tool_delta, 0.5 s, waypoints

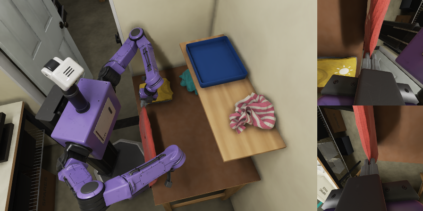R -93 1031 253, -41 91 -8, 89 42 19, 4. L -175 1031 643, -40 91 -8, -89 -41 -19, 5. Base. Camera 1223, -7 85 52, 100 8 0

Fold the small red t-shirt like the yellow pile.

R503573513489500500502 L496427514510500500502 B500500500
